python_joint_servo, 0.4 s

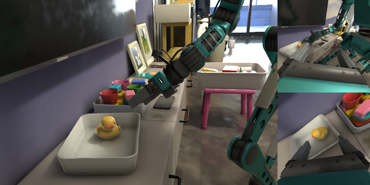R joints -10 25 -20 93 -32 -63 -75, 394 -379 481, 52 -57 -64, -83 -50 -24, 94. L joints 7 33 -25 94 120 -84 84, 316 84 684, -28 -96 -7, -96 29 -6, 94. Torso joints 19. Camera 825 223 752, -55 -77 -31, -81 59 -4
right.servo_j([-0.173, 0.438, -0.343, 1.619, -0.563, -1.098, -1.301])
right.gripper.move(0.094)
left.servo_j([0.128, 0.583, -0.433, 1.637, 2.090, -1.458, 1.464])
left.gripper.move(0.094)
torso.move(0.019)

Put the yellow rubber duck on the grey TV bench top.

right.servo_j([0.101, 0.326, -0.274, 1.369, -0.359, -1.255, -1.396])
